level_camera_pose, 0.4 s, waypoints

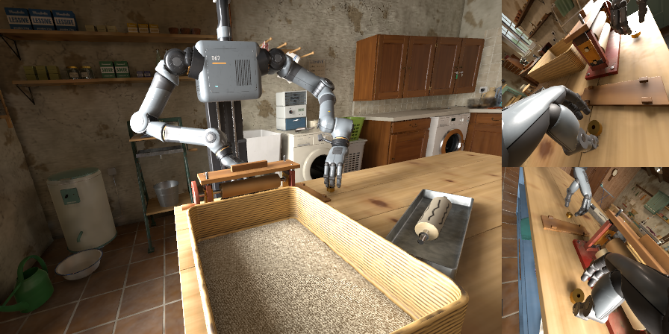R -50 317 815, -1 100 0, 88 1 -48, 42, tips 17 17 123, 26 76 124, 6 76 124, -15 76 121. L 295 318 838, 1 100 0, 50 -1 87, 42, tips 17 -17 124, 26 -76 125, 6 -76 124, -15 -76 121. Base. Camera 1163, -2 28 96, 100 6 0
R488579454499600500588501452042t500500500i500500500m500500500r500500500 L574579459501600500550499587042t500500500i500500500m500500500r500500500 B500500500

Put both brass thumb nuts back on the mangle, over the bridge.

R487586453498600500588502452042 L573586459501600500550499587042m500500501
